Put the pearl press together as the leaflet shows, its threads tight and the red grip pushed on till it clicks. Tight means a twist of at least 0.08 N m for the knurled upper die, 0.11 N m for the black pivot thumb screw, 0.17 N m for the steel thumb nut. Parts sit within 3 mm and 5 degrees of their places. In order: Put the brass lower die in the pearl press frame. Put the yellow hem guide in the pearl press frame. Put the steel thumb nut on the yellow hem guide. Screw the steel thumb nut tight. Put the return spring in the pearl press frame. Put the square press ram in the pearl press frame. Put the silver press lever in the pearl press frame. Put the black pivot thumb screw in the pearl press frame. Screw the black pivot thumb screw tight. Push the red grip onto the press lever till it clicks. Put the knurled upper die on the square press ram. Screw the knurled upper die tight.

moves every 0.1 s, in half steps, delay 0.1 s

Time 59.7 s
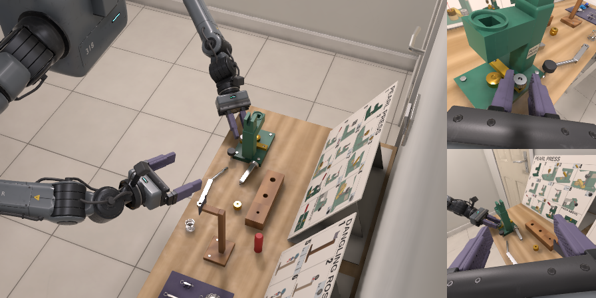C549 R472767463577521561562500422094e344730422 L508821538527542414405500470025e459766664

hold
hold
hold
L501500485
L502500471
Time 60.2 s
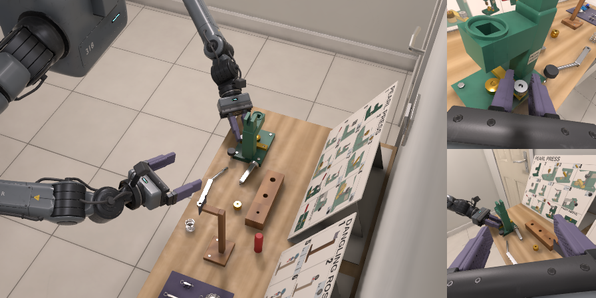C549 R472767463577521561562500422094e344730422 L509821536527542414405500470025e460767662

L509500479
L513500501
L503500531
L490500553
L482500543
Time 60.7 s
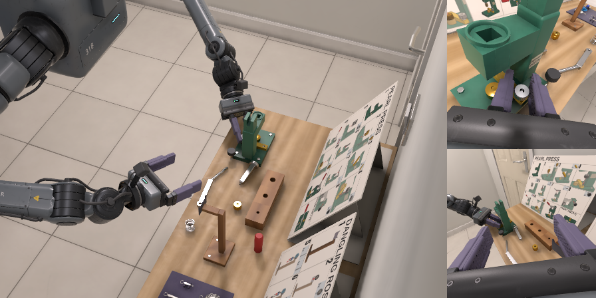C549 R472767462577521561562500422094e344730422 L510821536527542413405500470025e460768661

L483500513
L497498469
L512500442
L518498457
L515502490
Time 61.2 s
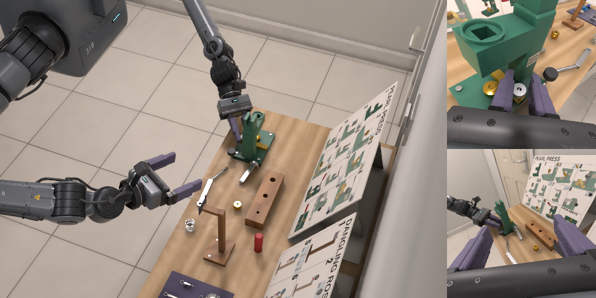C549 R472767463577521561562500422094e344730422 L509821534528542414405500469025e460768661

L504502535
L489500557
L483500545
L482500515
L496498489
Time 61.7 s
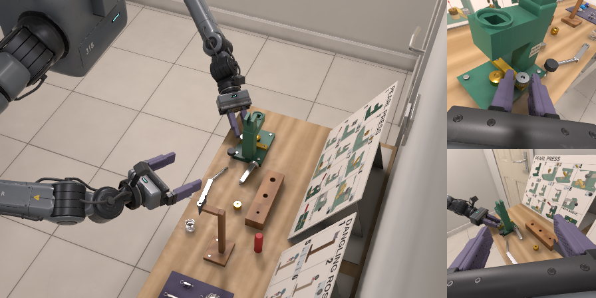C549 R472767463576521561562500422094e344730422 L508821541527542414405500470025e459765665

L509500478
L511500483500500500475
L506500493
hold
hold
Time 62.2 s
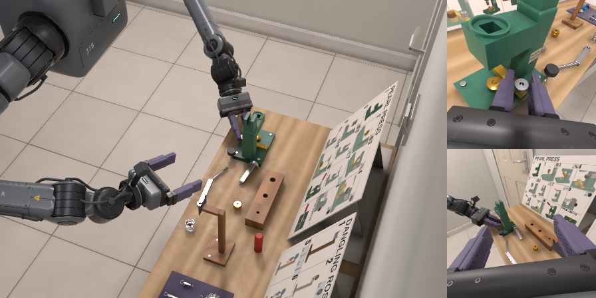C549 R472767463577521561562500422094e344730422 L509821537527542414405500470020e460767663

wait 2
L501500502500502500500
L501500502500510500500
L498500501500520500500
L498500501500530500500
L498500501502536499500
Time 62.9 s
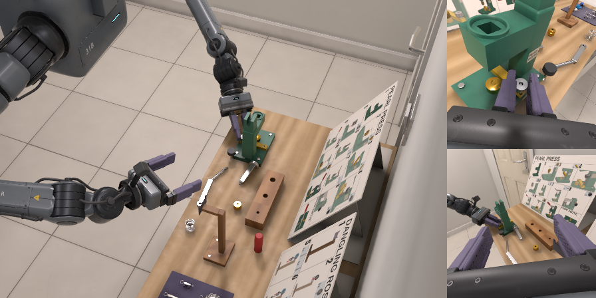C549 R472767463577521561562500422094e344730422 L509821537521542412403500476020e462766663

L498502501502538499500
L498502501500538500500
L498502501500538500500
L497502499502538499500
L498500501501536497500
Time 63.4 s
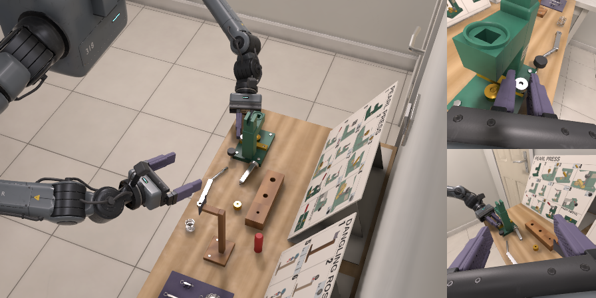C549 R472767463577521561562500422094e344730422 L508821538491542410401499510021e474762658

L498500501501536497500
L498500501500532500500
L498500501500524500500
L498500501500514500500
hold
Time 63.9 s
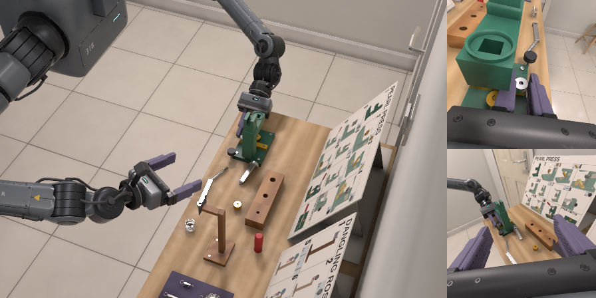C549 R472767463577521561562500422094e344730422 L508821538464542417408500539020e486759647

hold
L500500500500500500515
L500500500500500500509
hold
hold
hold
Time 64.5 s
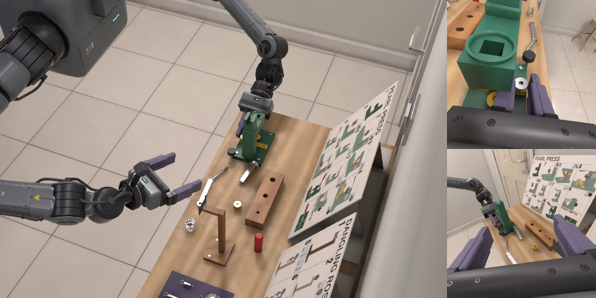C549 R472767463577521561562500422094e344730422 L508821538462542417409500541030e487758646

hold
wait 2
L504492511
L512482526
L520472542
L523468549
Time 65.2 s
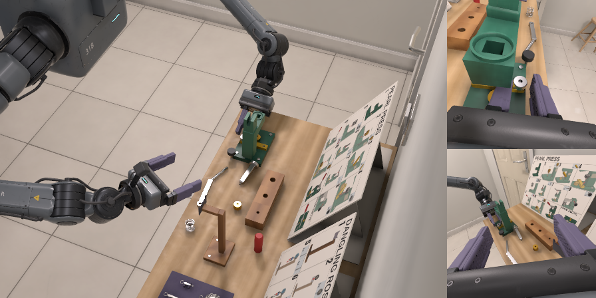C549 R472767463577521561562500422094e344730422 L509819540463542417409500541029e487757648

L514476544
L499488532
L471498526
L452502525
L450500521
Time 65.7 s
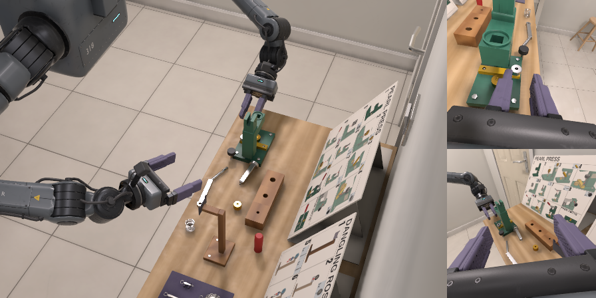C549 R472767463577521561562500422094e344730422 L509814551463542417409500541029e485752656

L462494512
L480494503
hold
hold
hold
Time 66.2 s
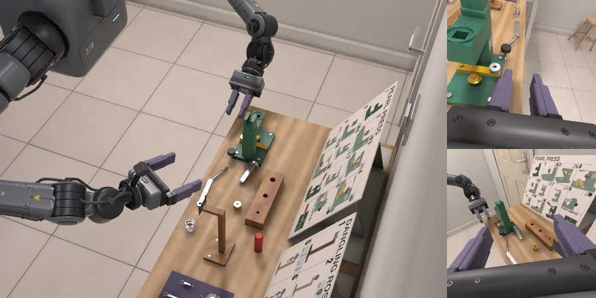C549 R472767463577521561562500422094e344730422 L501814554463542417409500541029e480750662

hold
B498494500
B495482500
B492470500
B489459500
B486450499
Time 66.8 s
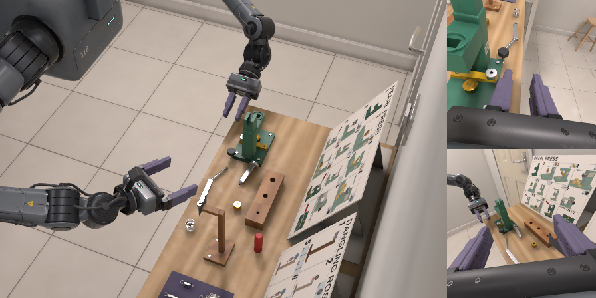C549 R468767458577521561562500422094e340730416 L497813549463542417409500541029e476750657

B484444499
B483440500
B483440500
B484442500
B485447499
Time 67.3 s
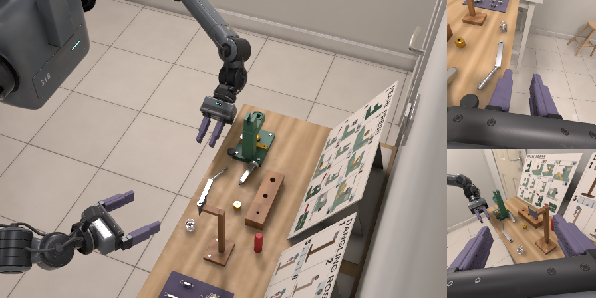C549 R448767432577521561562500422094e320730391 L477814522462542417409500541029e457750631

B487454499
B490463500
B493474500
B496487500
hold
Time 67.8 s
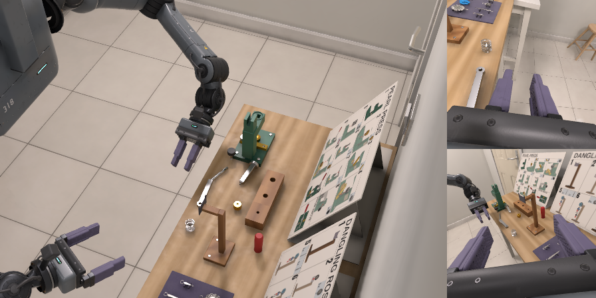C549 R433767412577521561562500422094e306730372 L462814502462542417409500542029e442750612

hold
hold
hold
hold
hold
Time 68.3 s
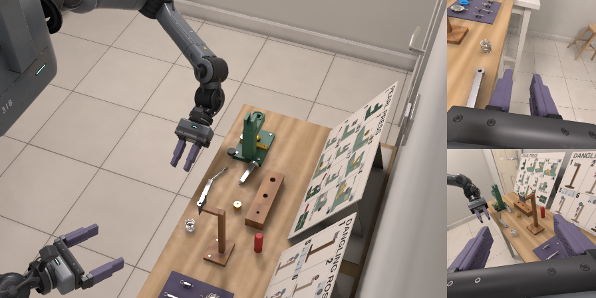C549 R433767412577521561562500422094e305730372 L463814503462542418409500542029e442750611

hold
hold
hold
L499500485506496498500
L501500468516494496500
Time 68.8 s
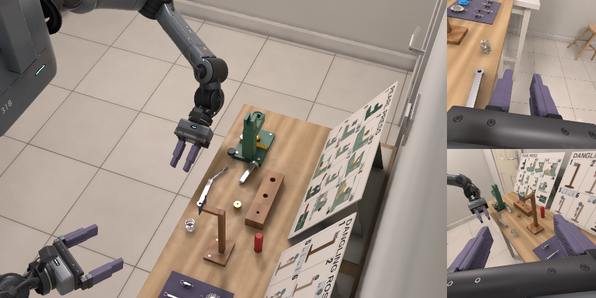C549 R433767412577521561562500422094e305730371 L462814502462542418409500542029e442750611

L508500441526490495500
L520500422535484491511
L524498412539480490500
L524498410540480487500
L523498412540478487500
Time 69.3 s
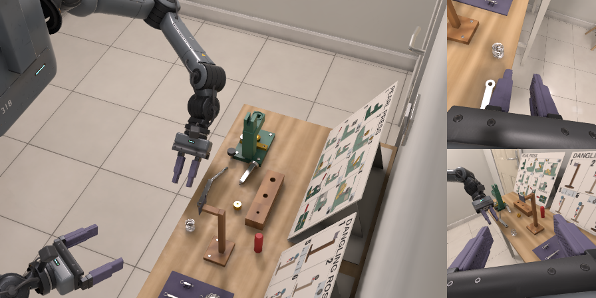C549 R433767412577521561562500422094e305730371 L466814486475564428405496530029e448754600

L523496419537478486500
L518498440528484489500
L509498462517490494500
L505500485509494496500
hold
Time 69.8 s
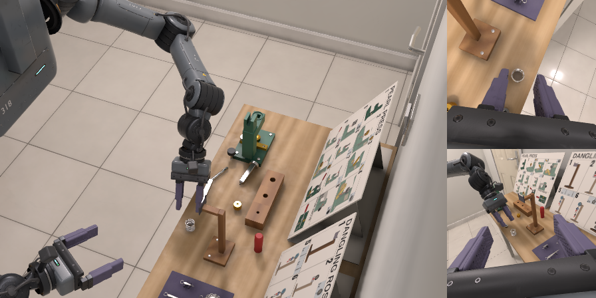C549 R433767412577521561562500422094e305730371 L471813467492584446401500513040e459755576

hold
hold
L499510496
L499524492
L500540487500502500500
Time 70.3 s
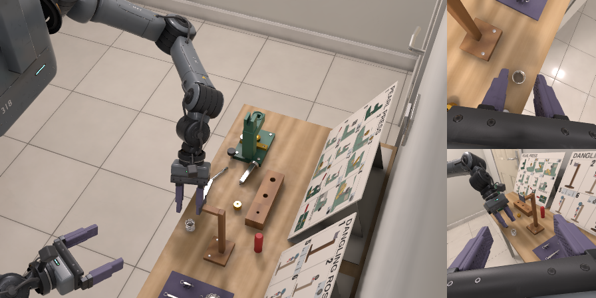C549 R433767412577521561562500422094e305730371 L471815466494585448401500512040e459755575

L499548485
L500544487
L500534494
L500524496
L499518496
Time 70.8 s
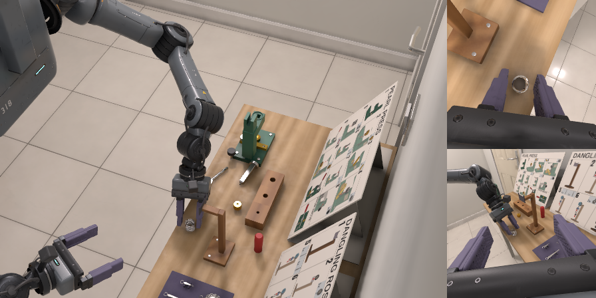C549 R433767412577521561562500422094e305730371 L471826463493585448401500513040e457759571

hold
L500502500
L501500502500500500460
hold
L500500500
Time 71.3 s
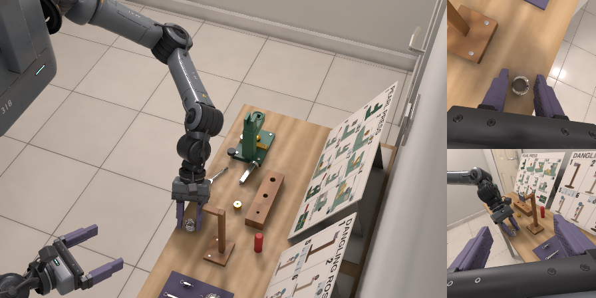C549 R433767412577521561562500422094e305730371 L471827463493585448401500513040e457760571

hold
hold
hold
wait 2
L500486500
L500470500
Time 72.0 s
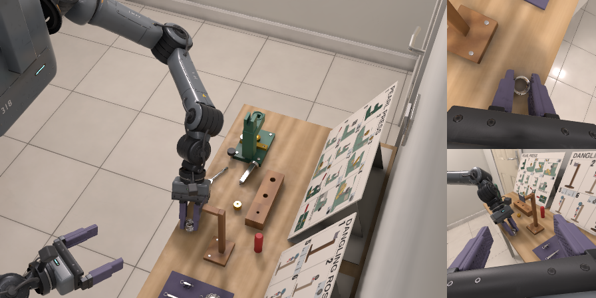C549 R433767412577521561562500422094e305730371 L471827463493585448401500513024e457760571

L503460503
L504458509
L507464529501498502500
L513474553501496502500
L520476576500496500500
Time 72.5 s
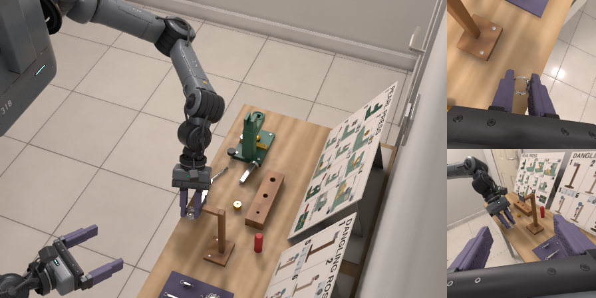C549 R433767412577521561562500422094e305730371 L472817467493585448401500512024e459756574

L523474590500494500500
L525472595500494500500
L526472597500494500500
L528470596501494502500
L529468594501494502500
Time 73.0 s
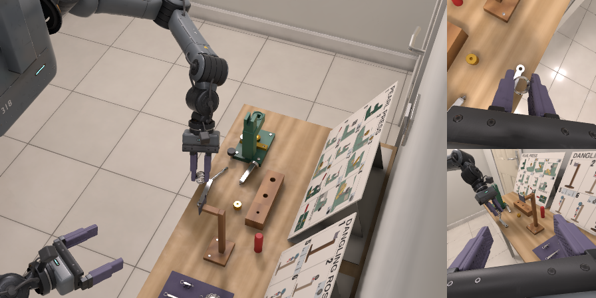C549 R433767412577521561562500422094e305730371 L479809492497585447400500506024e455748595

L531466593500494500500
L533466592500494500500
L535466592501492502500
L538464588501492502500
L544464588502492499500
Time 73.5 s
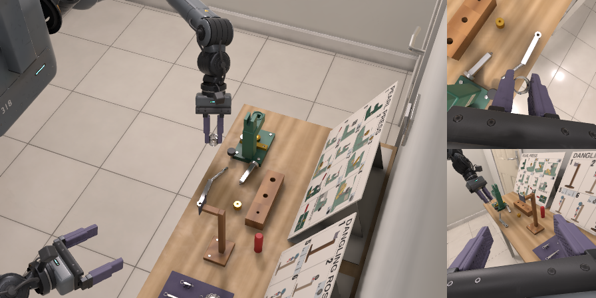C549 R433767412577521561562500422094e305730371 L487800518500585448400499500024e448736614

L551466585502492499500
L562472573500492500500
L571478559500492500500
L578486537500492500500
L577494518500492500500
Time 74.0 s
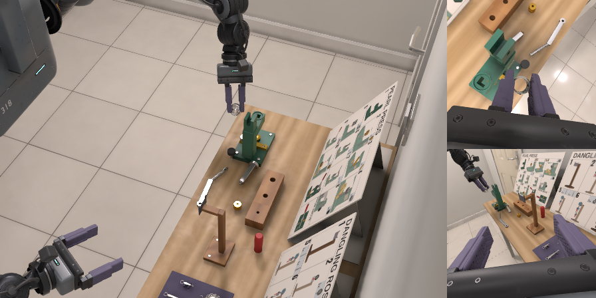C549 R433767412577521561562500422094e305730371 L504792538504585448400499492024e444727621

L564506506499494498500
L549516501499496498500
L528524500
L513526500
L502518499
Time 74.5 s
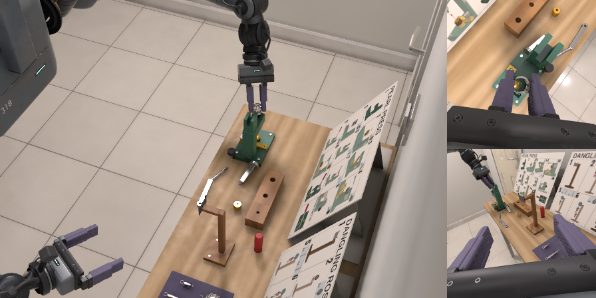C549 R433767412577521561562500422094e305730371 L517795539506585447401500488024e451730614

hold
hold
hold
L503502501500498500500
L505506502
L503508503
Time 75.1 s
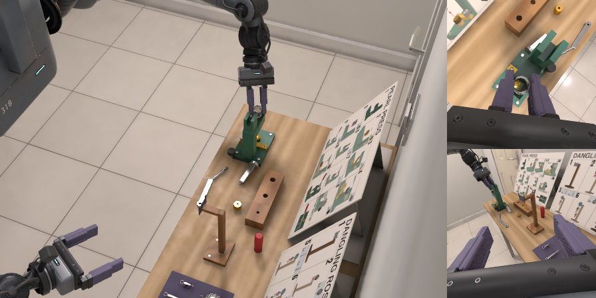C549 R433767412577521561562500422094e305730371 L518797539506585448401500488024e451731613

L500508500
L500506500
hold
hold
L500502500500500500514
L500502500500500500508
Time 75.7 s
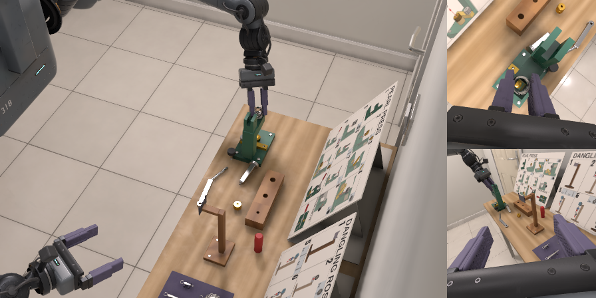C549 R433767412577521561562500422094e305730371 L518799540507585448401500487024e451732613

hold
hold
hold
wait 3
L498486507
L497470514
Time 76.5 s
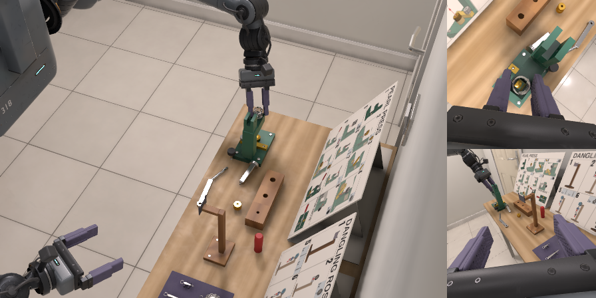C549 R433767412577521561562500422094e305730371 L518799540507585448401500487032e451732613

L494456519501496502500
L487454518501492504500
L475466507501482508500
L461484493503468514494
L447500479504456518500
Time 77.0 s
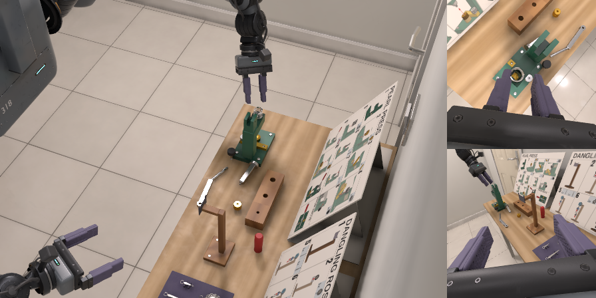C549 R433767412577521561562500422094e305730371 L515789543508586449402497480032e447727618

L442510471505446519500
L447514467509440518500
L457514465509436514500
L469514464510436509500
L477516466512436508500e534524459
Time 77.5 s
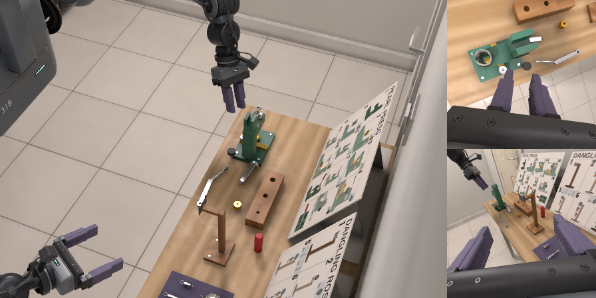C549 R433767412577521561562500422094e305730371 L501791536518590461426486434026e444728621

L485516465515436505500e552512444
L494516466515436501500e561500430
L499516468513442500500e562488425
L499518470511446500500e564464420
L504522471513446500500e569438406
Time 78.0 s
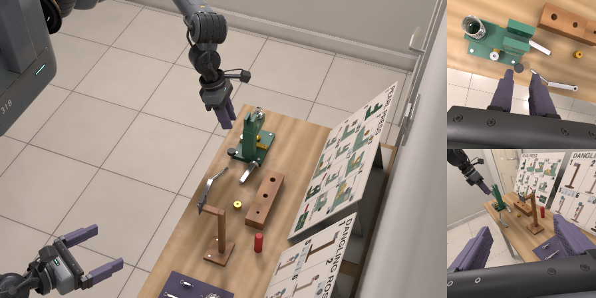C549 R433767412577521561562500422094e305730371 L498796526530594487476494403026e458730605

L510524469514440497500e568426387
L514526469513436495500e558428369
L516530468512436493500e543444364
L520532469512436491500e527468362
L524536467509434490500e513484365
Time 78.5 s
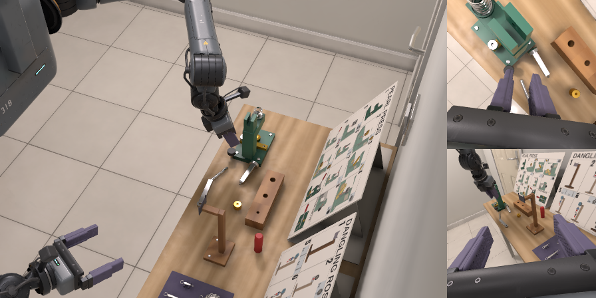C549 R433767412577521561562500422094e305729371 L501803518533593516532505405026e474713574

L525538465506436487500e501494367
L525540463505438485500e489506369
L522536468503446486500e482508389
L519526476501462487500e481508422
L510516488501478491500e487506454
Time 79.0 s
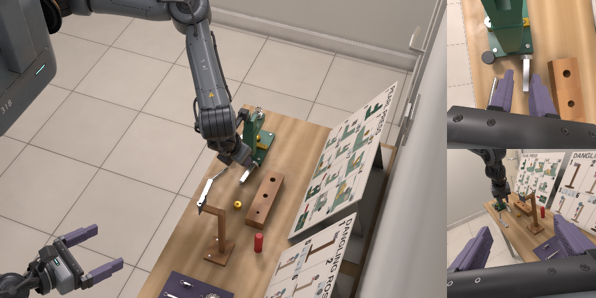C549 R433767412577521561562500422094e305729371 L507813508527588539579503439026e473712539

L503506497
hold
hold
hold
L501512502
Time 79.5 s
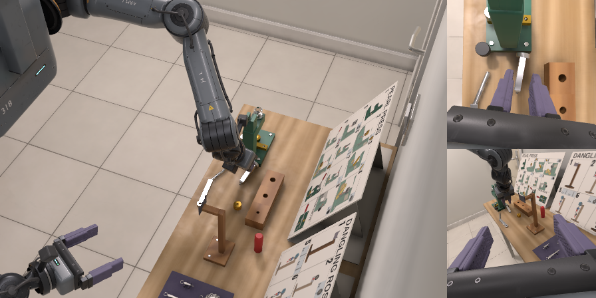C549 R433767412577521561562500422094e305730371 L509815507526587542585500447026e471713533

L504524505
L506538511
L509548512
L505544509
L504532505
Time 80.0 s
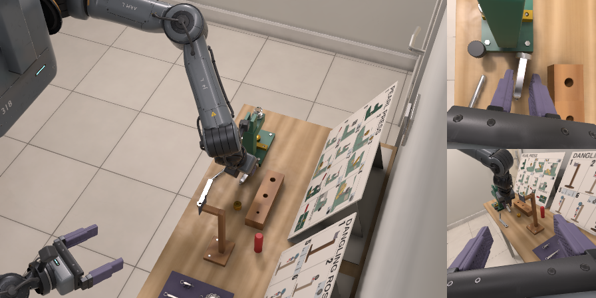C549 R433767412577521561562500422094e305730371 L510823509526587543585500447026e471718532

L503524503
L501518504
L501512502
L500504500
hold
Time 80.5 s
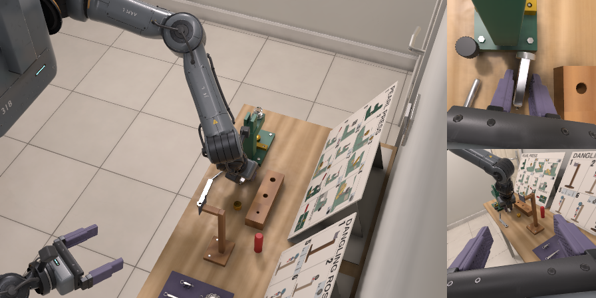C549 R433767412577521561562500422094e305730371 L511829510526587542585500447026e470723532

L499500498500500500474
hold
hold
hold
hold
hold
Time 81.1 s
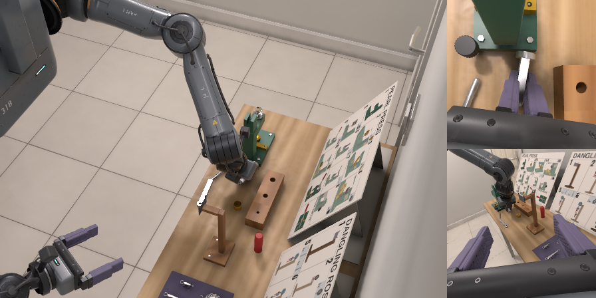C549 R433767412577521561562500422094e305730371 L511829510527587542585500447013e470723531

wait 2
L500484500
L500470500
L502460499500504500500
L497460499499510503500
L492474495497524503500
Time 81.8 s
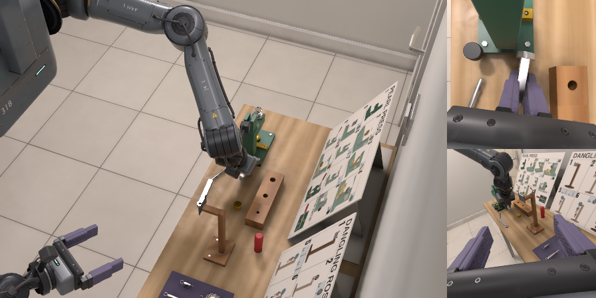C549 R433767412577521561562500422094e305730371 L511822510527587541584500445013e471719533

L485494489495540504500
L477508485496554506500e509470535
Re500498500 L472510483495564504500e508480544
L471510481496568501500e508506561
L471510481499568498500e508518566
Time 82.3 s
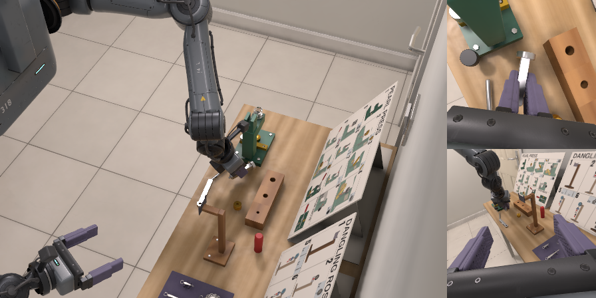C549 R433767411577521561562500422094e305729371 L505822506539589522550500413013e474711543

L474506482500564496500e504518561
L477508483502558493500e501512547
L482514487502544493500e501514536
L489520493500528496500e498522529
L496522495499512498500e497524516
